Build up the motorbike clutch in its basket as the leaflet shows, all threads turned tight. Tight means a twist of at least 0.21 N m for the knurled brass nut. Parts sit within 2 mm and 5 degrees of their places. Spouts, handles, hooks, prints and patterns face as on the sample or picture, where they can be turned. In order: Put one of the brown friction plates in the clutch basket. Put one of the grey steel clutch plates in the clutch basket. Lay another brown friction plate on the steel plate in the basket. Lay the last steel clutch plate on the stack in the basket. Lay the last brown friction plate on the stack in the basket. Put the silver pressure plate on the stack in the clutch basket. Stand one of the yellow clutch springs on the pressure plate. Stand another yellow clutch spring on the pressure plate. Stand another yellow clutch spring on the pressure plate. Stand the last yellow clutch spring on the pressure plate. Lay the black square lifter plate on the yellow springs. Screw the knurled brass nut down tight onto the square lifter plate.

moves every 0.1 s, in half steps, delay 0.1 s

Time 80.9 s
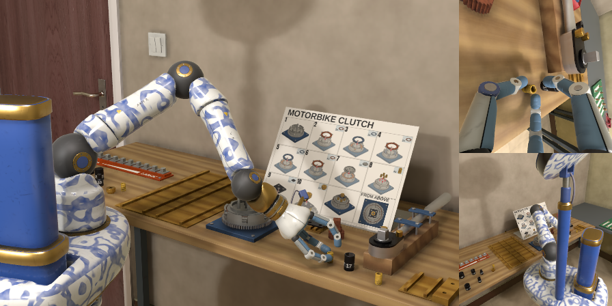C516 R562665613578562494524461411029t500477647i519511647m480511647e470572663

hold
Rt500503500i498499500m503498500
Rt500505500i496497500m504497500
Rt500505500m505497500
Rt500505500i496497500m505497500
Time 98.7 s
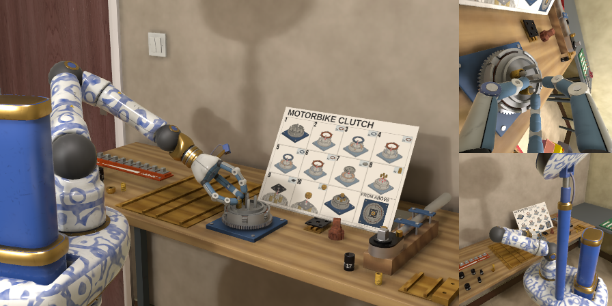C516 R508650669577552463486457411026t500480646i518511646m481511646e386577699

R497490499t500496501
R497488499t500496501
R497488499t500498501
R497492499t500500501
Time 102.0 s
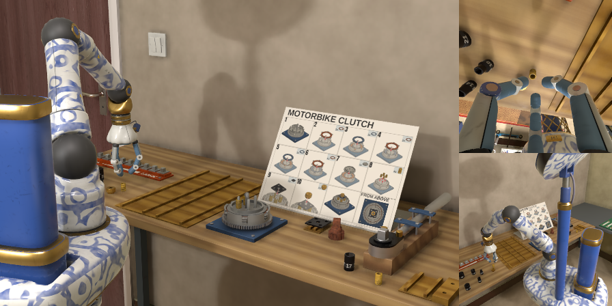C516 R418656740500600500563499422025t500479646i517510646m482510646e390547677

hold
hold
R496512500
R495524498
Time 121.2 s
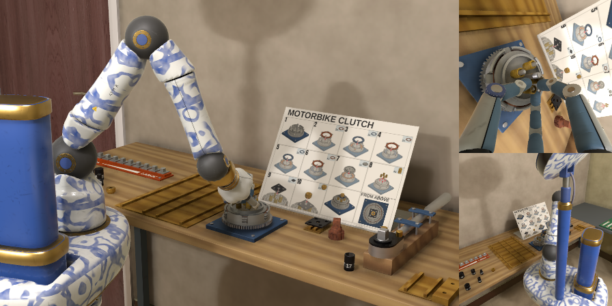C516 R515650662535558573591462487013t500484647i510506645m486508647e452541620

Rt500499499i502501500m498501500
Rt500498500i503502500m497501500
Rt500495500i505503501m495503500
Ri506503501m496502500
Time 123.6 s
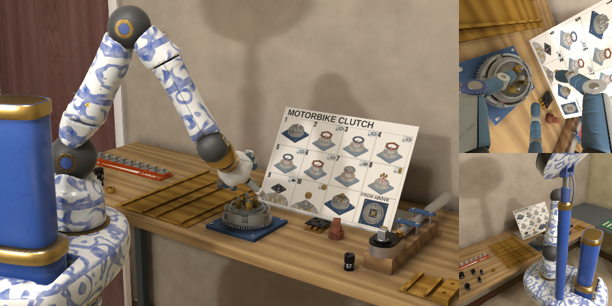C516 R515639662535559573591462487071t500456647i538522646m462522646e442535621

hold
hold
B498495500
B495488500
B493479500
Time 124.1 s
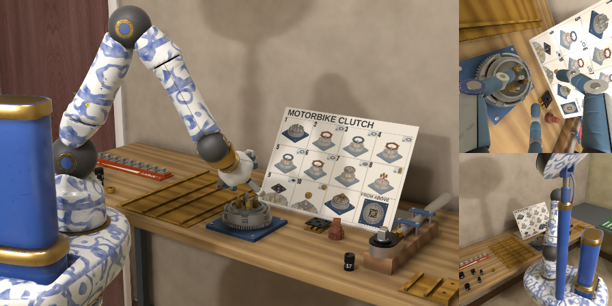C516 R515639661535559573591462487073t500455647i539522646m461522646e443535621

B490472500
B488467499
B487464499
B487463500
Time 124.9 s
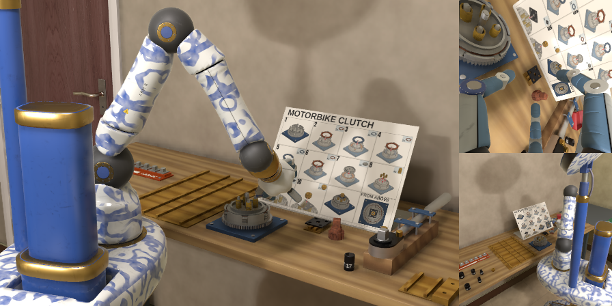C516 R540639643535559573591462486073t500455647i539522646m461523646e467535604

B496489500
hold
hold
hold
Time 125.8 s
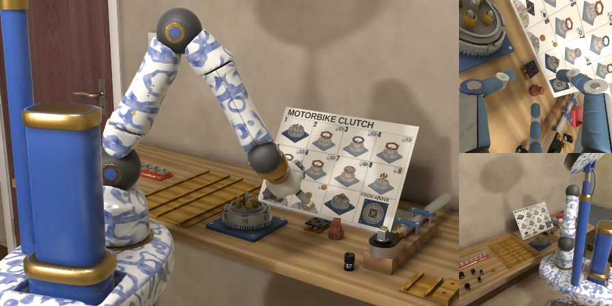C516 R544639641535559573591462487073t500455647i539522646m461523646e471535601

R505504511482492499500
R508506514476490500500
R510508517470486500500
R511510519467484499500
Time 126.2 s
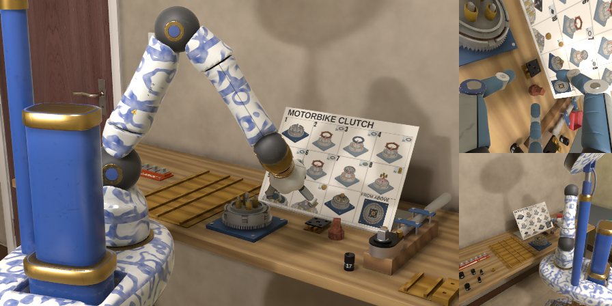C516 R545640643532567567592461496073t500455647i539522646m461522646e470534603

R513512520467482499500
R513514520468482501500
R513516518469482503500
R510516517469482503500
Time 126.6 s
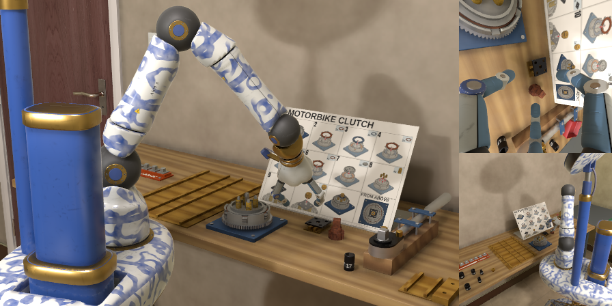C516 R549644648522584550591464521073t500455647i539522646m461522646e472535611

R511516519468480506500
R511518519468478506500
R511518519470478507500
R511518519471478509500
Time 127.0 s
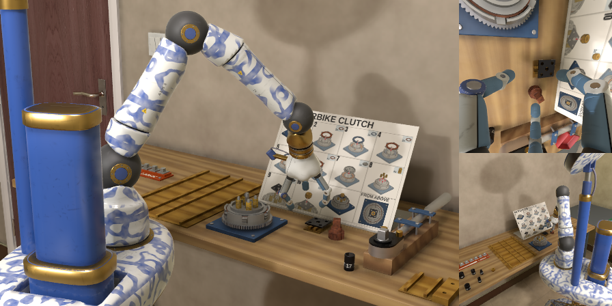C516 R552647652512594531587475543073t500455647i539522646m461522646e477540621

R511520519471478509500
R511520519472478510500
R511520519473478512500
R513520518473478512500
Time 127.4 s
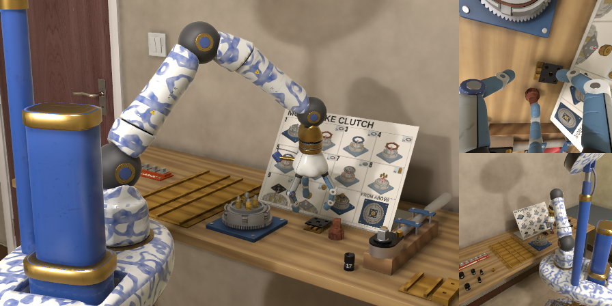C516 R554651656502599513580491559073t500455647i539522646m461522646e482546630

R513520518475478513500
R510520517475478513500
R510520517478478514500
R509518516480482513500
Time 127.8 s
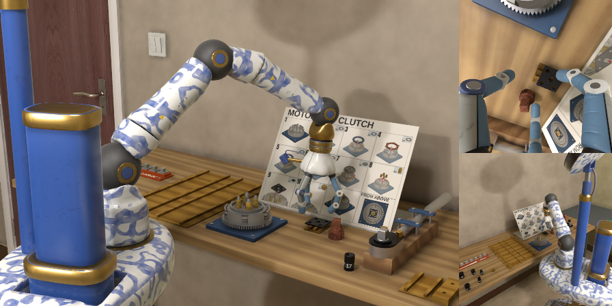C516 R557655659491599493569512571073t500455647i539522646m461522646e489557640

R504514509487486510500
R498508505492492506500
R496504502
hold
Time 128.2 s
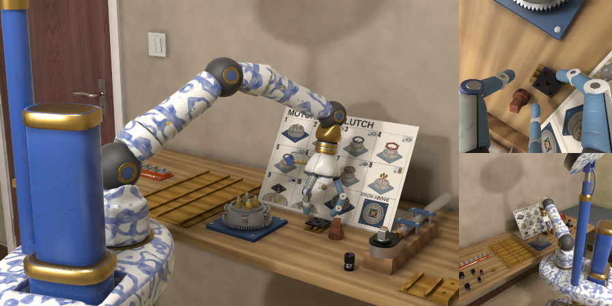C516 R559658662484597480559526576073t500455647i539522646m461522646e494568646

hold
hold
R497510497
R496522500
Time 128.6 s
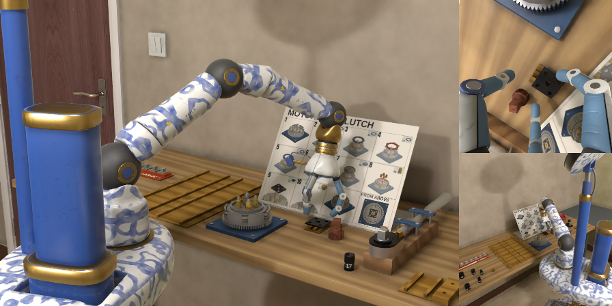C516 R559659662484597480559526576073t500455647i539522646m461522646e495568646

R496532500
R496534500
R495530498
R495524498
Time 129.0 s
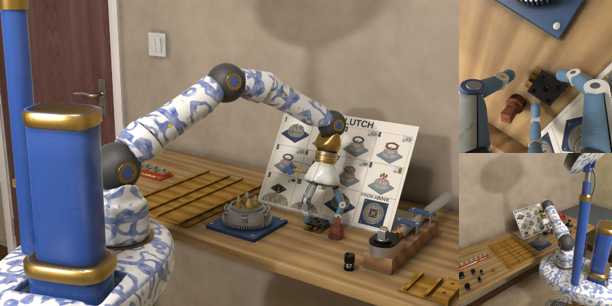C516 R559666662484597480559526576073t500455647i539522646m461522646e496571647

hold
R497504497
Rt500503500i498499501m502499501
Rt500509500i493496501m507496501
Rt500502500i499499500m501499500
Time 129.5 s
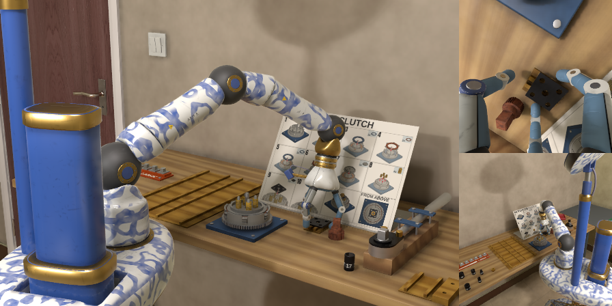C516 R559668662484597480559526576073t500456647i539522646m461522646e496572647

Rt500505499i493496499m506496499
Rt500503500i497499500m502499500
Rt500505500i496498500m504498500
Rt500501500i499500500m501500500
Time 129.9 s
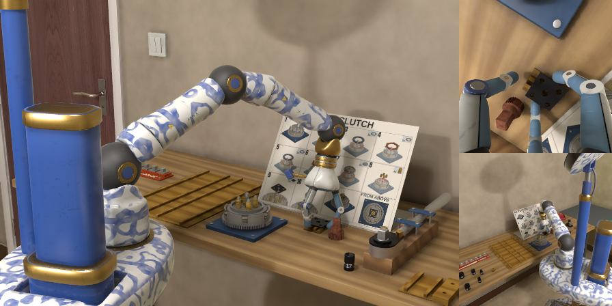C516 R559668662484597480559526576060t500463647i533519647m467519647e496572647

Rt500502499i495497499m505497499
Rt500503499i494497498m506497498
Rt500504499i493496498m507496498
hold
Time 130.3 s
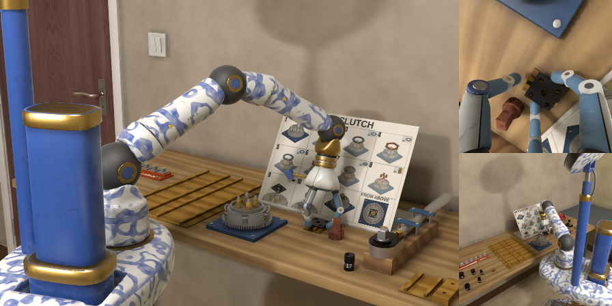C516 R559668662484597480559526576055t500466646i532517646m468517646e496572647

Rm506498499
hold
hold
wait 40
R495488498
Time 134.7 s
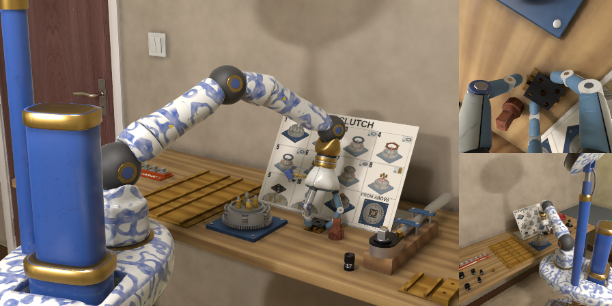C516 R559668662484597480559526576053t500468645i532516646m468516646e496572647

R495470498
R484448498500498500500
R469432499
R443428499502500499500
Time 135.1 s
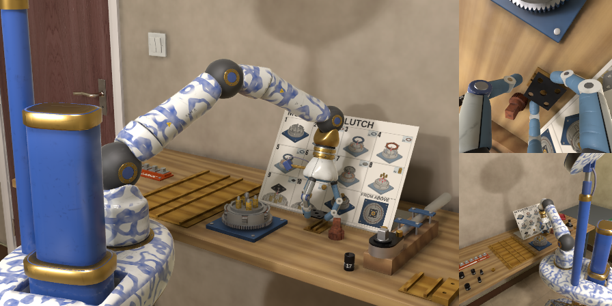C516 R557660662484597480559526577053t500468645i532516646m468516646e494568646

R419434501
R407442502
R403450504500498500500
R397464504502498499500
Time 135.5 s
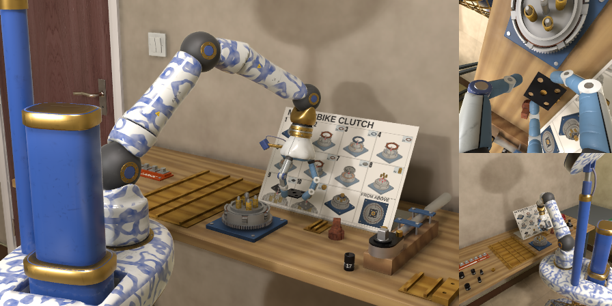C516 R540646663485597481559524577053t500468645i532516646m468516646e481552643

R394478503
R400496503
R411510502
R435514502501500502500
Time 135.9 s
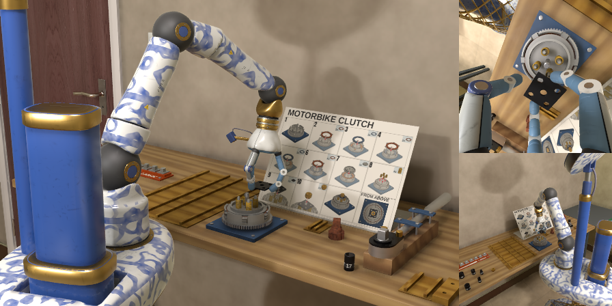C516 R517643664487597481559523578053t500468645i532516646m468516646e463538637

R461512500
R482508499500500500500
R493502499
hold
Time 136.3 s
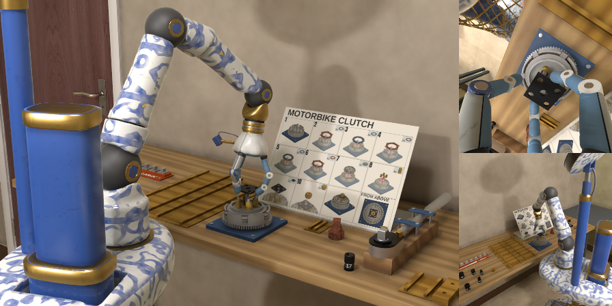C516 R512644665487597482558523578053t500468645i532516646m468516646e461537636

hold
R495508502
R493516505499502503500
R495522504
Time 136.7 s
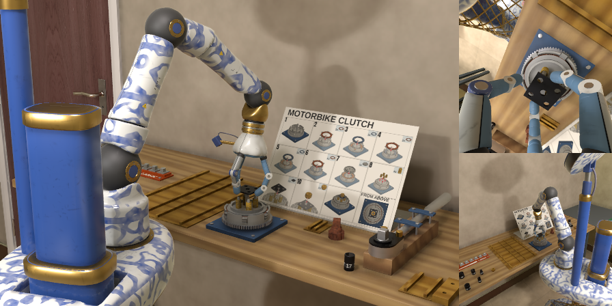C516 R511646665485597481559524577053t500468645i532516646m468516646e462538637

R498524501
R497520497
R497518497i494499499
Rt500497501i496500500m503501500
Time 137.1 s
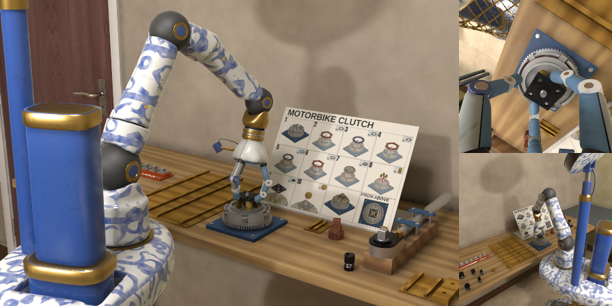C516 R511651665485597481559524577053t500468645i532516646m468516646e464540639

Rt500492501i501503500m499503500
R495500498t500490501i505505500m495505500
Rt500492500i505505500m495505500
Rt500496500
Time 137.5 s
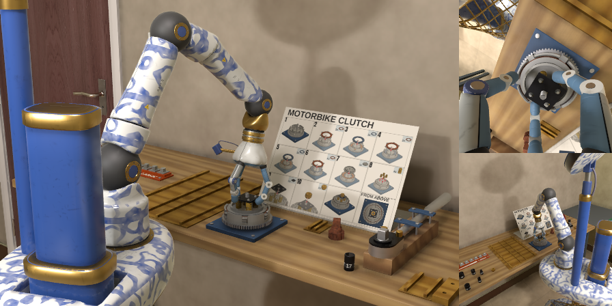C516 R511651665485597481559524577064t500460646i535520646m465520646e464540639

Ri502501500
hold
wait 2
R497490499
R496474500t500502500i498499500m502499500
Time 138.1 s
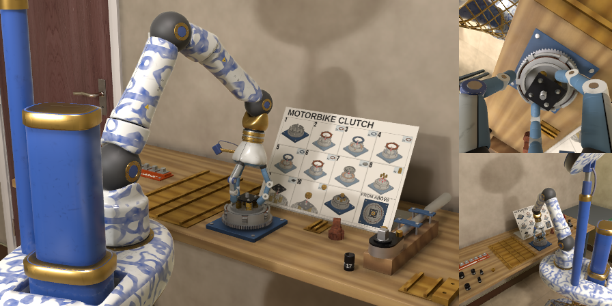C516 R511651665485597481559524577070t500457646i537521646m462522646e464540639

R487456506502490499500t500508500i493496500m507496500
R473448514506480499500t500512500i490494500m510494500
R447462532507474501500t500512500i490494500m510494500
R424484547508472503500t500503500
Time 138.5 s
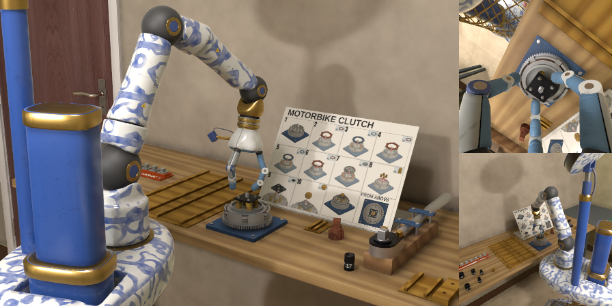C516 R507641668487598483551521583052t500467646i530517647m470518646e459536635

R415496555508472503500t500503499i495497499m505497499
R412500554507472501500t500502500i499499500m501499500
R413500556507472501500t500500501i499500500
R413500556507472501500t500503500i495498499m504497499
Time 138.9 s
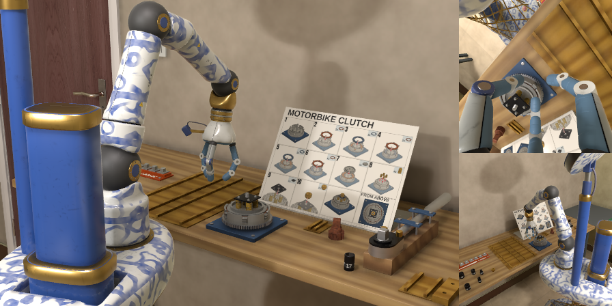C516 R489640681489598486531517594042t500471646i525514646m475515646e452534633

R411502557507472501500t500501500i499500500m501500500
R411502557507472501500t500502500i499499500m502499500
R414500558509472500500t500504499i496497499m504498499
R413500556509472500500t500501500i500500501m500500501
